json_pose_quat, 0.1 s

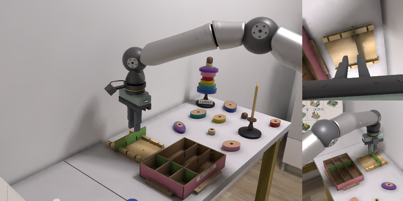R 700 231 82, -1 0 -100, 99 -17 -1, 20. Camera 16 963 599, 59 -70 -39, -76 -65 3
{"arm": {"position": [0.700, 0.231, 0.082], "rotation": [0.003, -0.764, -0.645, 0.002], "gripper": 0.020}}

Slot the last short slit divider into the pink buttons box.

{"arm": {"position": [0.715, 0.228, 0.074], "rotation": [0.001, -0.714, -0.700, -0.002]}}
